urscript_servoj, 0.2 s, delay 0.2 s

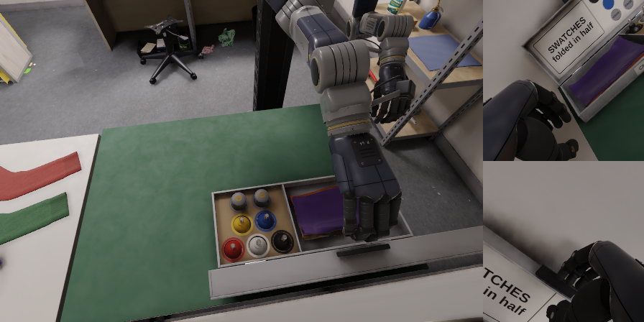R joints -27 74 50 41 -39 -42 -11, 803 -79 271, 38 2 -93, 92 6 38, 36, tips 15 22 124, 21 72 125, 4 73 125, -12 73 122, -28 75 109. L joints 96 14 -105 117 12 -56 3, 484 164 133, 33 -6 -94, -92 19 -34, 23, tips 15 -28 124, 21 -66 125, 4 -66 125, -12 -66 122, -28 -68 109. Torso joints 597. Base. Camera 902 -284 638, -53 6 -84, 13 99 -1
servoj([-0.4636, 1.2892, 0.8751, 0.7106, -0.6859, -0.7381, -0.1926]) # right
rq_move(160) # right
set_thumb([0.015, 0.022, 0.124]) # right
set_index([0.021, 0.072, 0.125]) # right
set_middle([0.004, 0.073, 0.125]) # right
set_ring([-0.012, 0.073, 0.122]) # right
set_little([-0.028, 0.075, 0.109]) # right
servoj([1.6826, 0.2448, -1.8257, 2.0431, 0.2012, -0.9795, 0.0561]) # left
rq_move(193) # left
set_thumb([0.015, -0.028, 0.124]) # left
set_index([0.021, -0.066, 0.125]) # left
set_middle([0.004, -0.066, 0.125]) # left
set_ring([-0.012, -0.066, 0.122]) # left
set_little([-0.028, -0.068, 0.109]) # left
set_torso([0.597])
set_base([0.000, 0.000, 0.0000])

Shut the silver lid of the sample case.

servoj([-0.3165, 1.3878, 0.8221, 0.3549, -0.8316, -0.5771, 0.0257]) # right
set_thumb([0.015, 0.021, 0.124]) # right
servoj([1.7647, 0.3688, -1.9574, 2.0866, 0.2055, -0.9339, 0.1703]) # left
rq_move(194) # left
set_index([0.021, -0.067, 0.125]) # left
set_middle([0.004, -0.067, 0.125]) # left
set_little([-0.029, -0.067, 0.110]) # left
set_base([0.000, 0.000, 0.0001])
